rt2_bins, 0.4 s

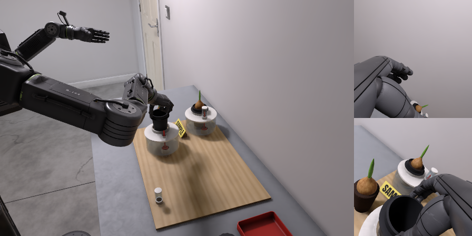R 562 -162 170, 6 22 -97, 98 -17 2, 60, tips 12 2 105, 20 74 106, 5 74 105, -9 36 47, -18 35 43. L 528 218 418, 27 -96 -3, -93 -27 27, 81, tips 13 10 103, 18 -89 104, 3 -89 105, -11 -90 102, -24 -88 86. Base. Camera 22 -961 746, 52 67 -53, 77 -63 -4

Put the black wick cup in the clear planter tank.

0 128 128 99 128 128 128 112 128 128 128 128 128 128 128 128 128 128 128 128 128 128 128 128 128 128 128 128 128 0 128 128 128 128 128 128 128 128 128 128 128 128 128 128 128 128 128 128
